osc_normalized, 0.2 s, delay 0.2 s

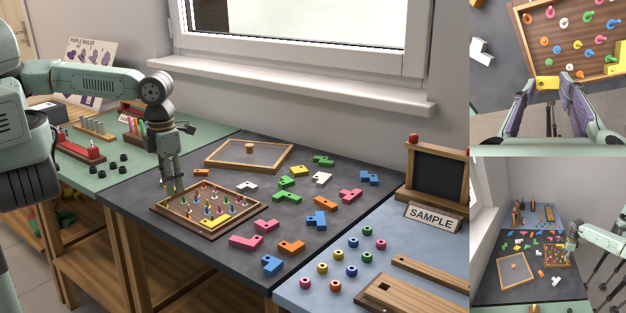R 573 42 70, 0 0 -100, -23 -97 0, 42. Base. Camera -33 -834 590, 63 66 -40, 70 -71 -8

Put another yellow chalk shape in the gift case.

[-0.005, -0.001, -0.033, 0.003, 0.002, 0.028, 0.39, 0.000, 0.000, 0.000]
